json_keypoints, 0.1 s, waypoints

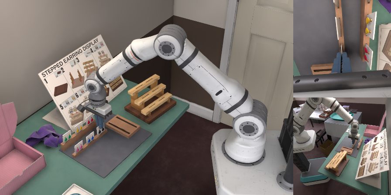R 639 -158 65, 0 0 -100, 82 -57 0, 2. Base. Camera 387 1021 1111, 4 -80 -60, -100 -4 -1
{"arm": {"points": [639.2, -158.0, 185.3, 630.4, -152.0, 65.3, 648.3, -164.3, 65.3]}, "base": [0.0, 0.0, 0.000]}

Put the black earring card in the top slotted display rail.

{"arm": {"points": [639.3, -158.7, 205.3, 631.2, -152.4, 85.3, 647.6, -163.8, 85.3]}, "base": [-0.1, 0.0, 0.000]}
